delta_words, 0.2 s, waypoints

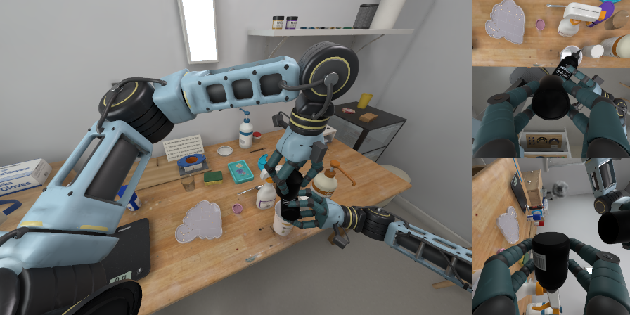R 156 403 267, -97 0 22, 2 -100 8, 46, tips 18 -32 131, 19 31 131, -19 31 131, -19 -31 131. L 121 267 247, 0 100 1, 93 0 38, 32, tips 19 24 130, 19 -24 131, -19 -25 131, -19 25 131. Base. Head 23 39. Camera 620, 0 63 78, 100 0 0

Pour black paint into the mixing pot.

R right 6 down 4 away 6 tipnear 22 tipleft 5 close 15t500506499i500492499m500493499r500510499 L right 0 close 15t499477491i503537481m503538481r503463481 B500500500 E500500
